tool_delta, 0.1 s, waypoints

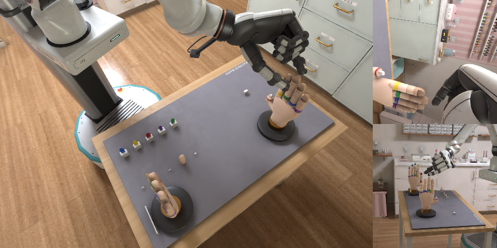R 228 384 363, 59 48 -65, 75 -3 66, 28, tips 21 32 177, 22 101 178, 9 62 104, -14 57 92, -31 55 84. Base. Camera 1373, -7 85 52, 100 8 0

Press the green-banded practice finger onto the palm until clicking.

R524492512500500501499t500501500i500499500m500500501r500500501l500500500 B499500500
